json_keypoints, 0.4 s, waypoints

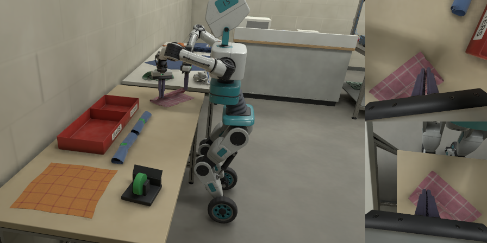R 314 -138 67, 0 0 -100, 4 100 0, 2. L 446 68 67, 0 -1 -100, 89 45 -1, 6. Base. Camera 43 1951 770, 12 -90 -42, -99 -16 5
{"right": {"points": [313.4, -137.9, 187.2, 313.2, -148.6, 67.2, 314.0, -126.4, 67.2]}, "left": {"points": [446.4, 69.0, 187.2, 457.8, 74.2, 67.1, 434.5, 62.5, 67.2]}, "base": [0.0, 0.0, 0.000]}

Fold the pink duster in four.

{"right": {"points": [301.5, -130.3, 163.3, 301.6, -139.8, 43.3, 301.9, -119.8, 43.3]}, "left": {"points": [434.9, 76.1, 162.7, 445.8, 81.4, 42.7, 423.9, 71.1, 42.7]}}
